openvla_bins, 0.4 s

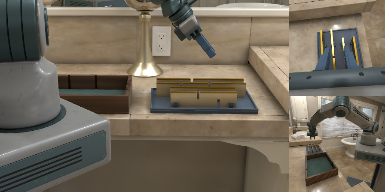R 189 -128 1265, 63 74 23, -5 33 -94, 30. Base. Camera 463, 0 -94 -34

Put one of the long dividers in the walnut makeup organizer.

117 125 137 128 124 126 69 128 128 124
